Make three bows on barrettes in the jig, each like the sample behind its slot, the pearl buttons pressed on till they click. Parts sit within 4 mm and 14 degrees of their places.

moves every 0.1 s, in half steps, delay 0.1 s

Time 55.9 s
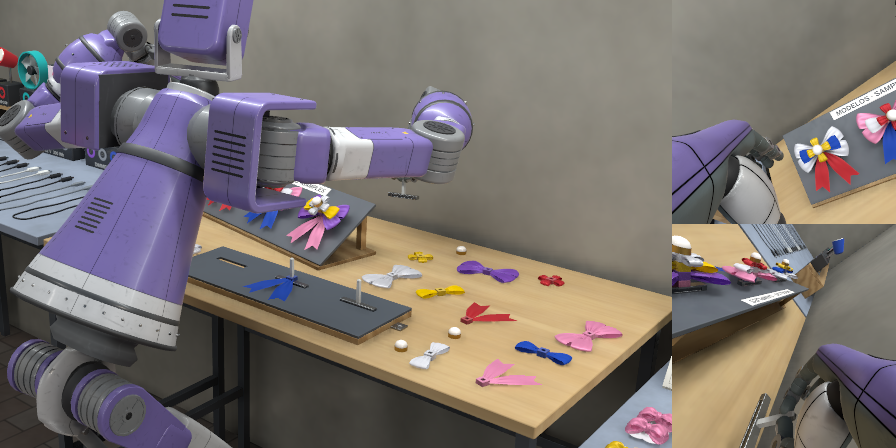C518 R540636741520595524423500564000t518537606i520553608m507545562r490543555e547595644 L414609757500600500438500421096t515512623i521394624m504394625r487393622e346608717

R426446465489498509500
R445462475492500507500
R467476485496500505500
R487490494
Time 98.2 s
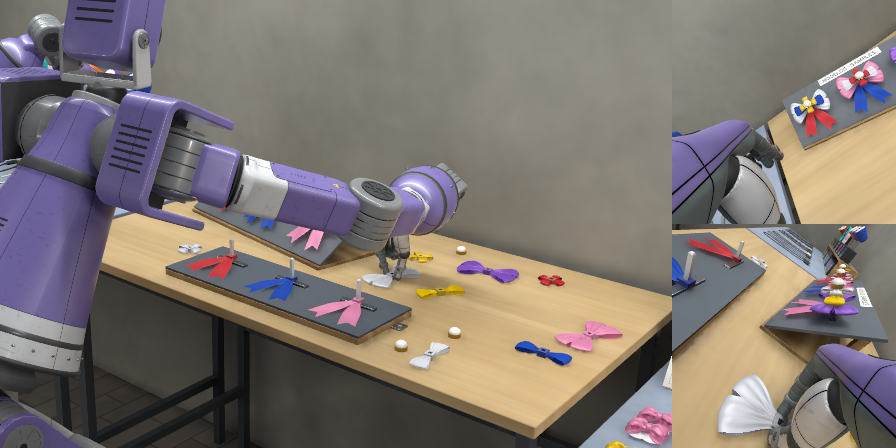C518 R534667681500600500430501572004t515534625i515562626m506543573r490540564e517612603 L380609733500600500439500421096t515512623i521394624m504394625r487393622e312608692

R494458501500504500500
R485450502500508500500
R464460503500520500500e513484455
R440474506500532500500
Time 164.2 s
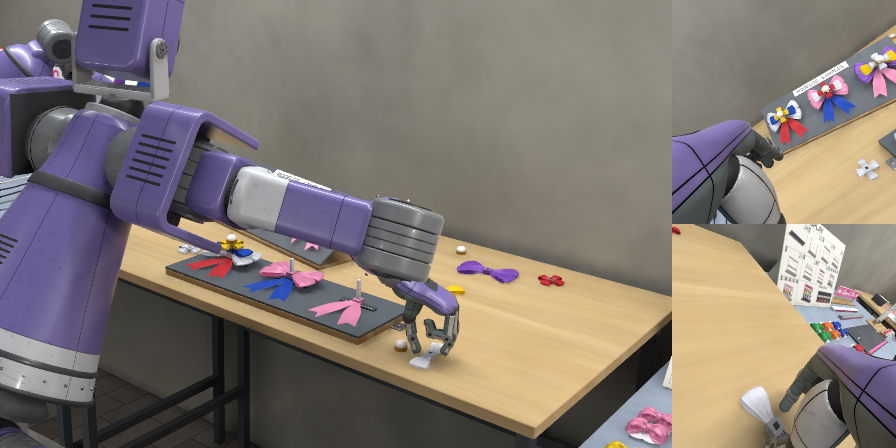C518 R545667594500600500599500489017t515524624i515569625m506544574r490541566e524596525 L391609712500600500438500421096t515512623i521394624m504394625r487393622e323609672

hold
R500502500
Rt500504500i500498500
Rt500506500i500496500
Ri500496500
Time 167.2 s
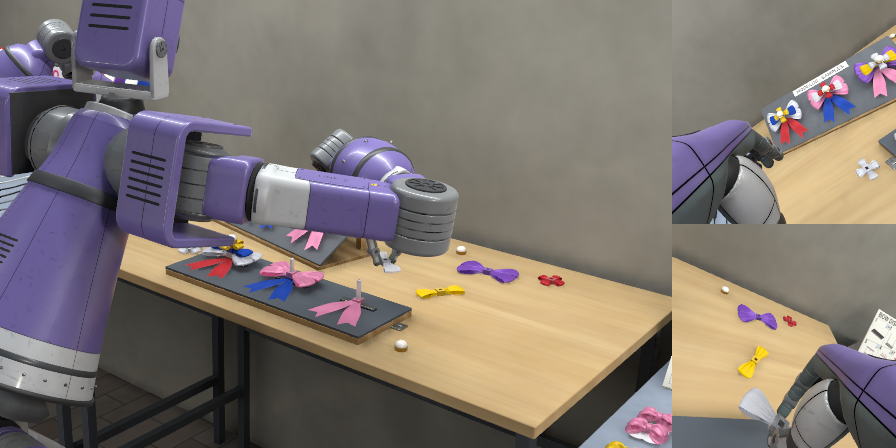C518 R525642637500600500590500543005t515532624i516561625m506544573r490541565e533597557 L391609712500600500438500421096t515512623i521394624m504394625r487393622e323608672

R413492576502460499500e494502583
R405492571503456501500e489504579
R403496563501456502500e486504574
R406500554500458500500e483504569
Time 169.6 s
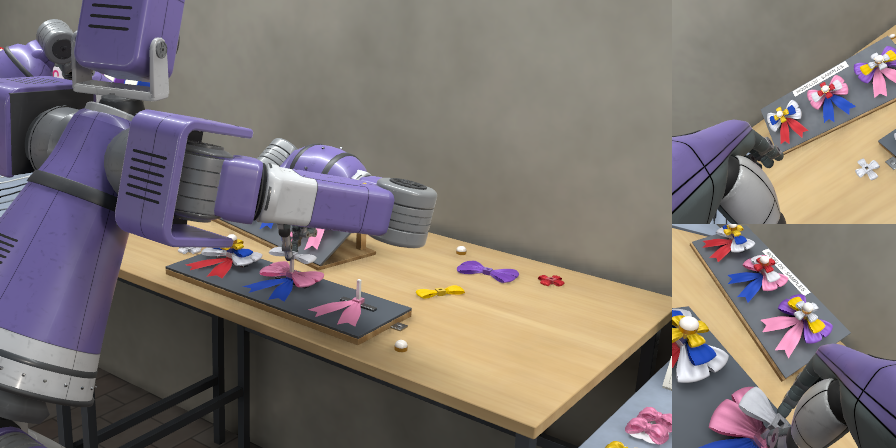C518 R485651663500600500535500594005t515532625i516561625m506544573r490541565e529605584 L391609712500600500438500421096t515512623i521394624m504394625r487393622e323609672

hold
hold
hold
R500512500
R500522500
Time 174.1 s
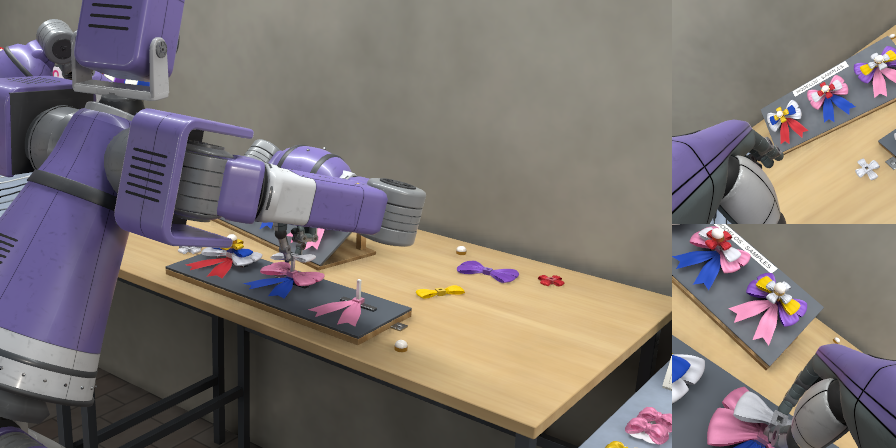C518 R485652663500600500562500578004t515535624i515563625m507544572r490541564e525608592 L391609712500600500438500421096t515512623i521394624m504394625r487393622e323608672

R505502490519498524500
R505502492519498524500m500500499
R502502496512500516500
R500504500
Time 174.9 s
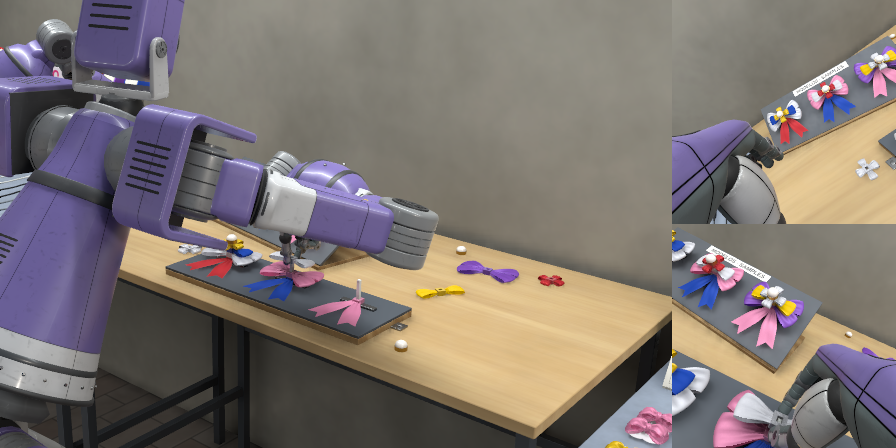C518 R485653662482597514561501579004t515535624i515563625m507544571r490541564e529612578 L391609712500600500438500421096t515512623i521394624m504394625r487393622e323609672

hold
hold
R500508500
R500516500
R500520500
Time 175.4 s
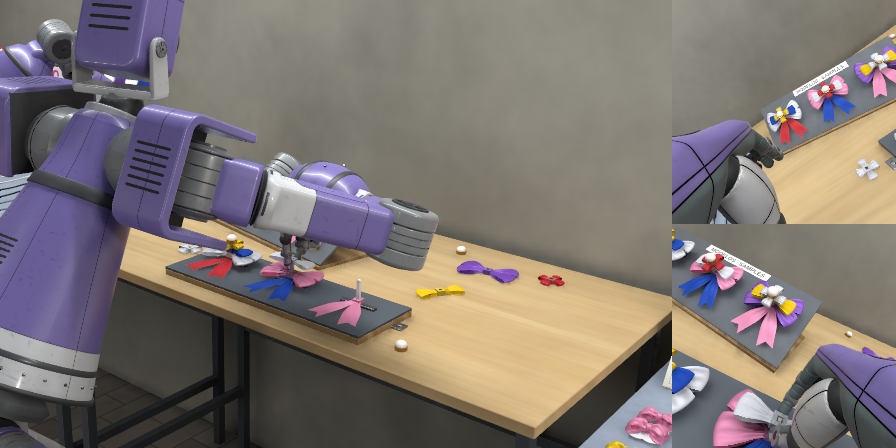C518 R485654662482597514561501579003t515535624i515563625m507544571r490541564e529612578 L391609712500600500438500421096t515512623i521394624m504394625r487393622e323608672

R500518500i500499500
Rt500501500
Rt500499500i500501500
Rt500498500i500502500
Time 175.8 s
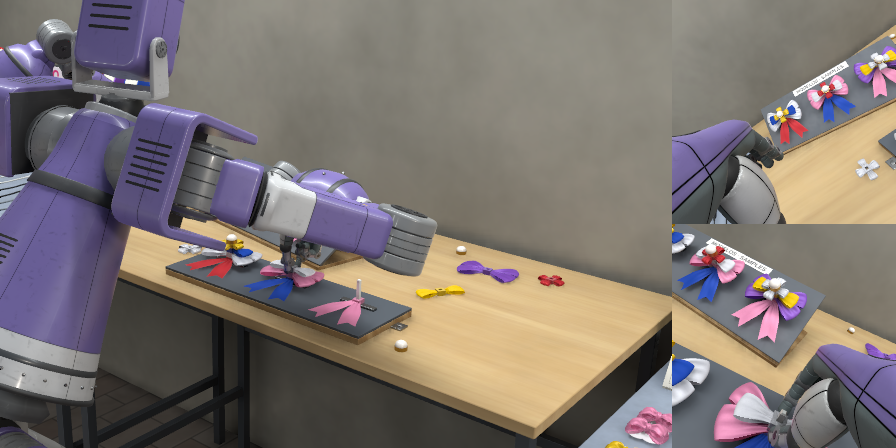C518 R485657662482597514561501579004t515535624i515563625m507544571r490541564e528614577 L391609712500600500438500421096t515512623i521394624m504394625r487393622e323608672

Rt500497500i500503500
Rt500497500i500503500
Rt500493500i500503500m500500501r500500501
Ri500501500m500500502r500500502
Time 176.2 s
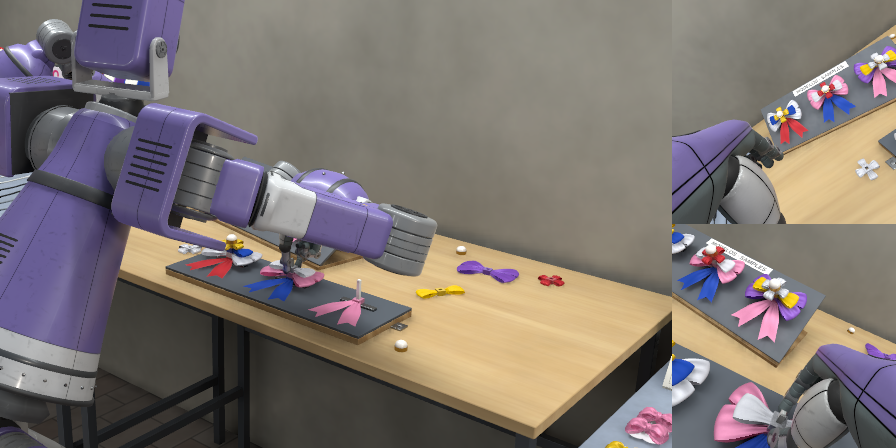C518 R485657662482597514561501579008t515532624i515566625m507544571r490541564e528614577 L391609712500600500438500421096t515512623i521394624m504394625r487393622e323608672

hold
Rm500500502
hold
hold
R500488500
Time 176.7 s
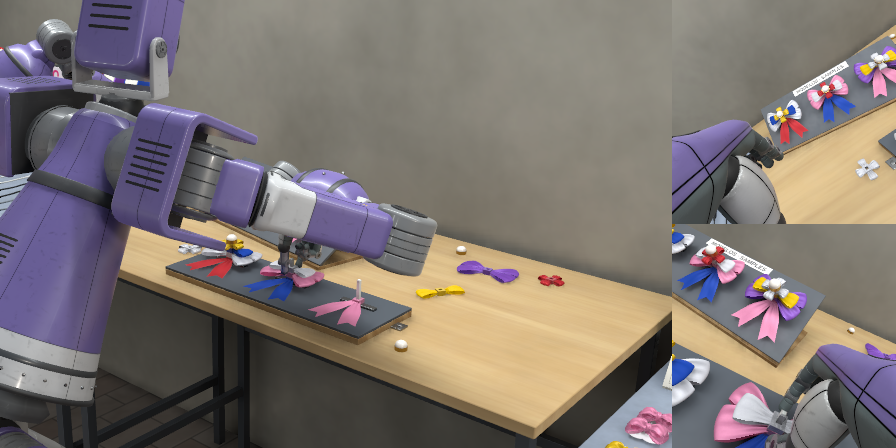C518 R485657662482597514561501579014t515527624i515567625m507544574r490541566e528614577 L391609712500600500438500421096t515512623i521394624m504394625r487393622e323608672

R500476500t500497500i499503500
R507464500t500494500i499506500e507474503
R518460499499504498500t500494500i500506500
R545470497498512497500
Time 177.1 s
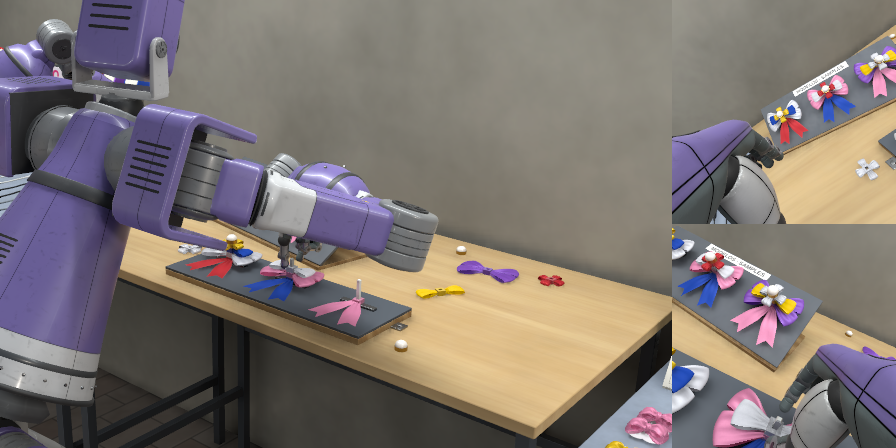C518 R485653662482597514561501579017t515524624i515570625m507544574r490541566e529611578 L391609712500600500438500421096t515512623i521394624m504394625r487393622e323608672

R570490493498520497500
R597504491495526496500
R609510491494528494500e509486464
R618512490494530494500e506488471
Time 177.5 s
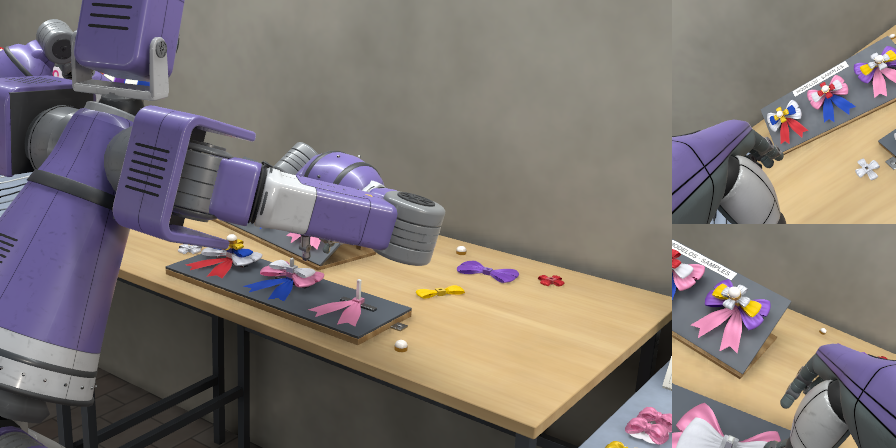C518 R499650660486598514571500570023t515521624i515573625m507544574r490541566e531608573 L391609712500600500438500421096t515512623i521394624m504394625r487393622e323609671

R618514490494532494500e504492476
R618514490492532495500e504492484
R616514491492532495500e502492492
R618514490492532495500e501496497
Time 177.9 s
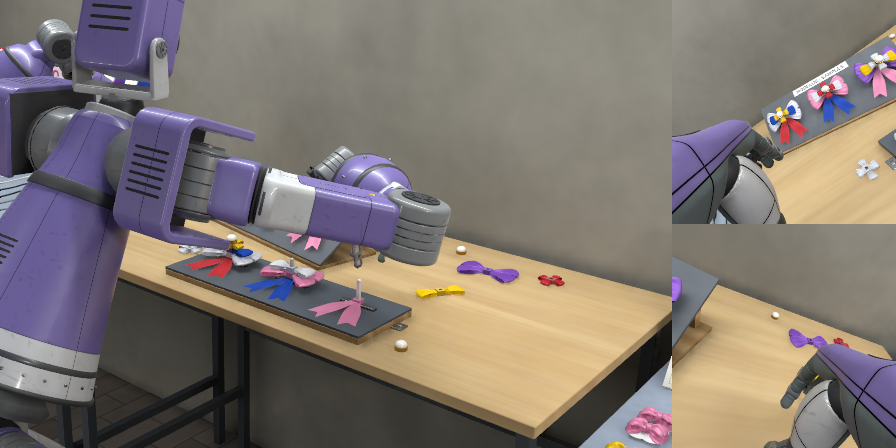C518 R525652658492599511585501552023t515520624i515573625m507544574r490541566e532605567 L391609712500600500438500421096t515512623i521394624m504394625r487393622e323609672

R616512491494530494500e500496504
R616514491495530496500e499498514
R617514493493532497500e498498524
R616514491493532497500
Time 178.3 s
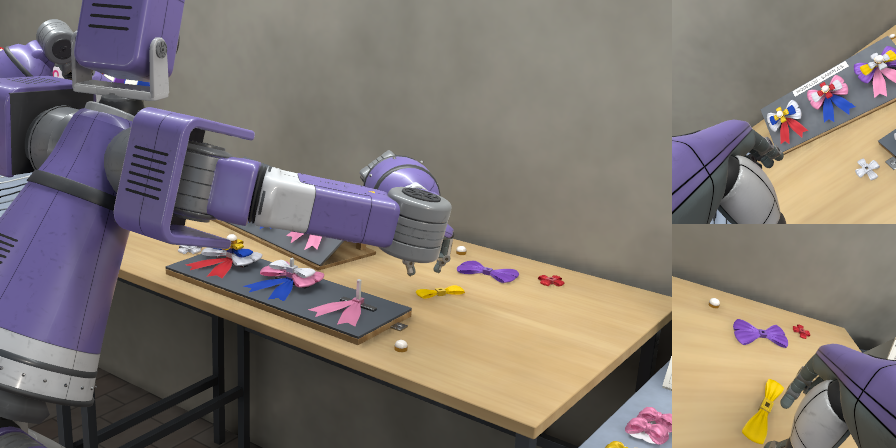C518 R553656655497600507596501528023t515520624i515573625m507544574r490541566e532604570 L391609712500600500438500421096t515512623i521394624m504394625r487393622e323608672

R614512492492530495500
R605510493493528497500
R587510494495524499500
R561508496496516498500
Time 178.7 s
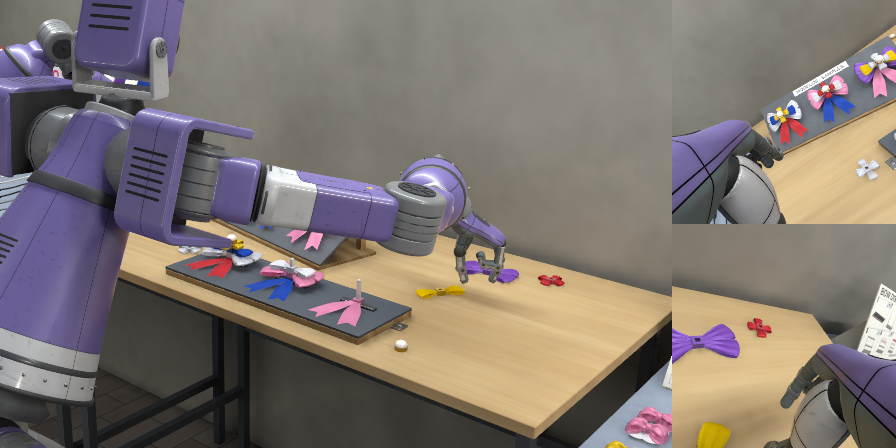C518 R575658653499600502600501509023t515520624i515573625m507544574r490541566e531605576 L391609712500600500438500421096t515512623i521394624m504394625r487393622e323609672

R537504499496510498500
R517502501
hold
hold
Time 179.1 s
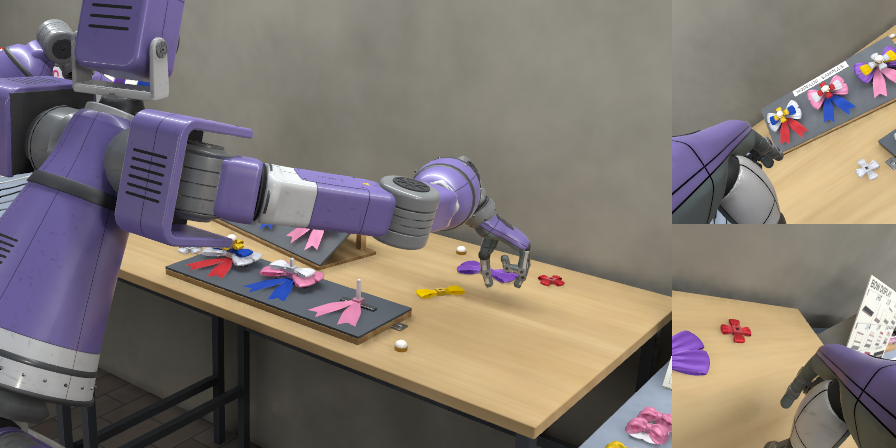C518 R584659653499600500600501501023t515520624i515573625m507544574r490541566e529605583 L391609712500600500438500421096t515512623i521394624m504394625r487393622e323608672

hold
B504499500
B514497500
B529494500
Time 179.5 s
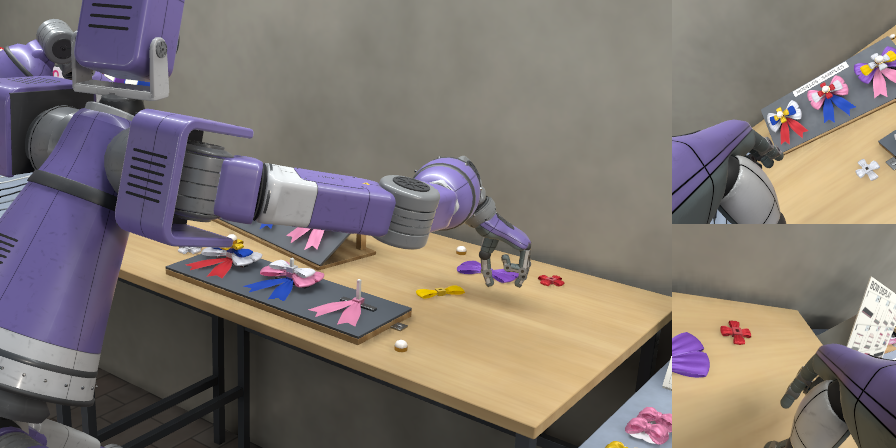C518 R585659654500600500600500501023t515520624i515573625m507544574r490541566e531605584 L392608713500600500438500421096t515512623i521394624m504394625r487393622e324609673

B543490499
B553488499
B557487499
B555487499
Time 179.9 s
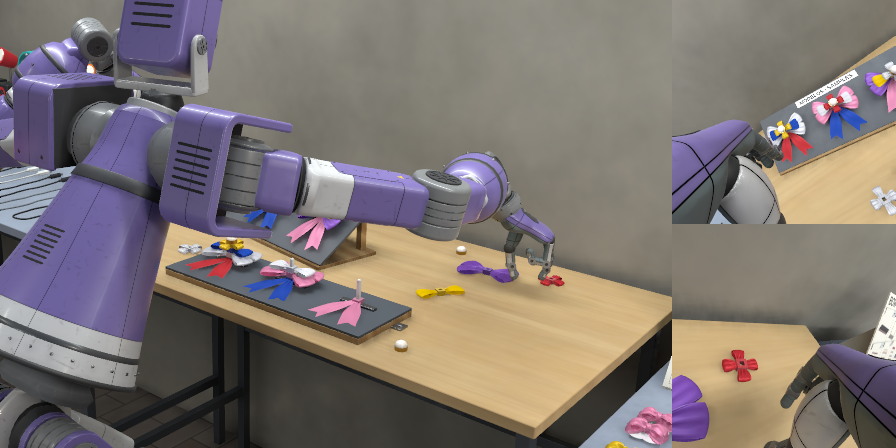C518 R600659665500600500600500500023t515520624i515573625m507544574r490541566e543605593 L407609725500600500438500421096t515512623i521394624m504394625r487393622e336609682

B548489499
B538491500
B524494500
hold
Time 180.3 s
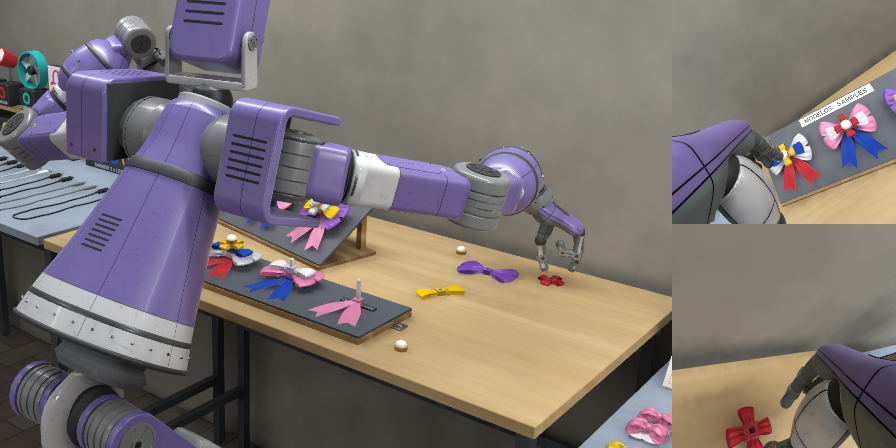C518 R616660678500600499600500500023t515520624i515573625m507544574r490541566e559605607 L423609738500600500438500421096t515512623i521394624m504394625r487393622e353608696

hold
hold
hold
hold
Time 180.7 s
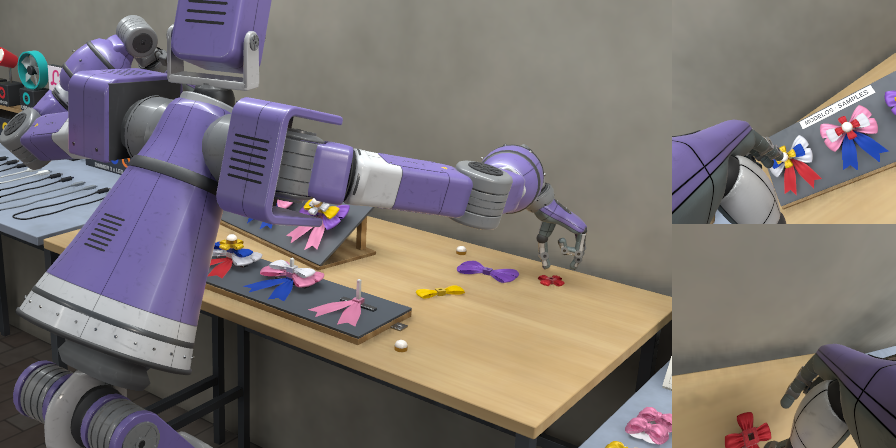C518 R616659678500600500600500500023t515520624i515573625m507544574r490541566e561605608 L423608737500600500438500421096t515512623i521394624m504394625r487393622e355608698

hold
hold
hold
hold
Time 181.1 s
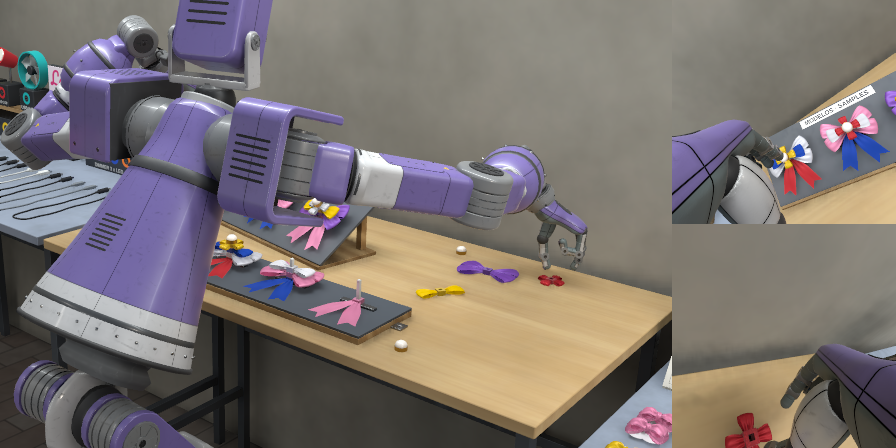C518 R616659678500600500600500500023t515520624i515573625m507544574r490541566e561605608 L423609737500600500438500422096t515512623i521394624m504394625r487393622e355609697

R496506505
R490514511
R488520514
R488524514
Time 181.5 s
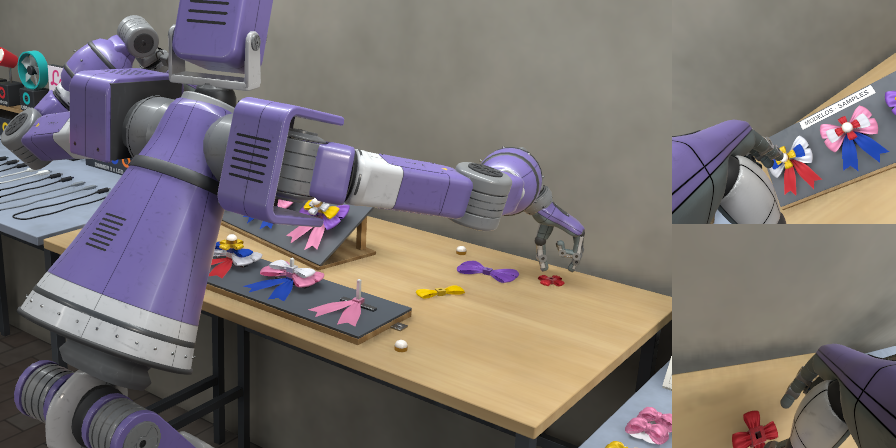C518 R615662679500600500600500500023t515520624i515573625m507544574r490541566e561606609 L423609738500600500438500422096t515512623i521394624m504394625r487393622e355609698

R490526511
R496524505502502499500
R499518503
R500514500500500500500
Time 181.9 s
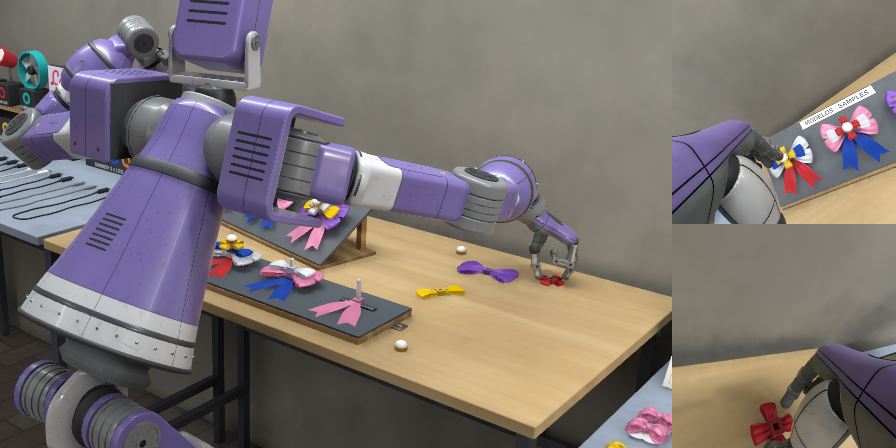C518 R614666681500600500600500499023t515520624i515573625m507544574r490541566e560608611 L423609738500600500438500422096t515512623i521394624m504394625r487393622e355608698

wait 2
Rt500504500i499498500
Rt500506500i500496500
hold
Rt500505500i500495500
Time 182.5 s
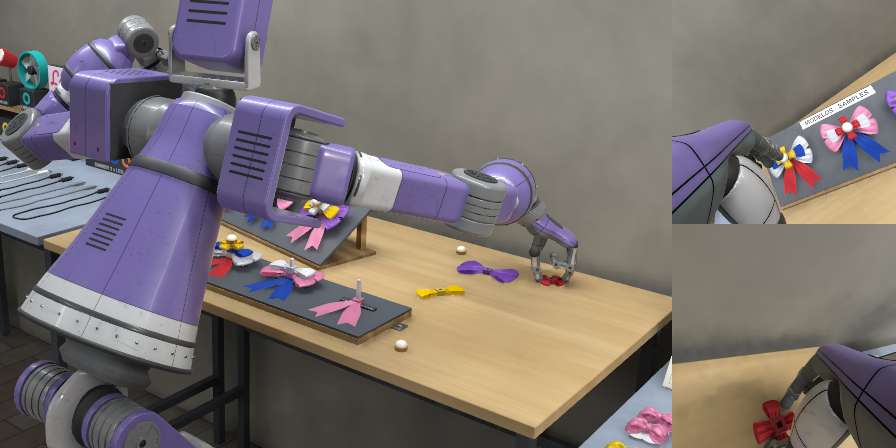C518 R613667681500600500600500500019t515524624i515571625m507544574r490541566e559609611 L423609738500600500438500422096t515512623i521394624m504394625r487393622e355608698

Rt500504500i500496500
Rt500504500i500496500
Rt500504500i500495500
Rt500501500i500498500
